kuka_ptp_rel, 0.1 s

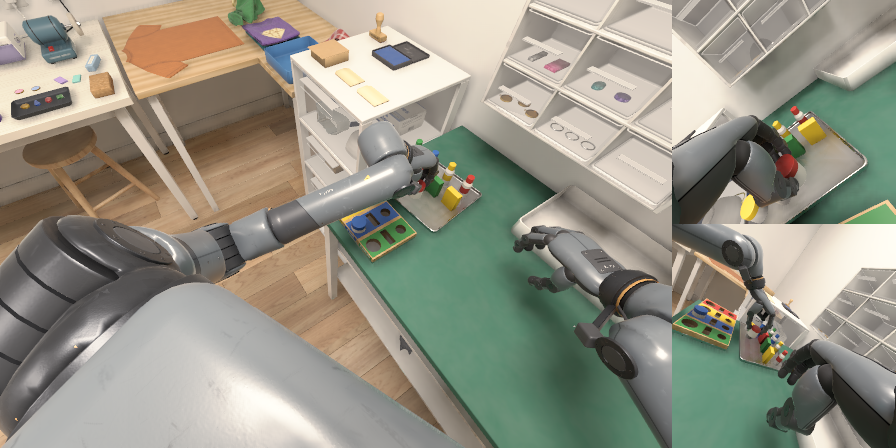R joints -1 54 -22 135 40 -46 11, 495 -144 136, 24 20 -95, 73 60 32, 44, tips 17 17 124, 26 77 125, 6 77 125, -15 77 121. L joints 20 28 -30 105 21 -62 21, 617 113 80, 14 -6 -99, -92 37 -15, 28, tips 17 -24 123, 26 -70 125, 6 -68 124, -14 -42 56. Torso joints 588. Base. Camera 111 37 610, 48 29 -83, 52 -85 0

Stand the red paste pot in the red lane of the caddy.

L: PTP_REL {A1 -1.33, A2 1.14, A3 0.92, A4 1.96, A5 0.73, A6 -0.42, A7 -0.38}
L: GRIP(13.6)
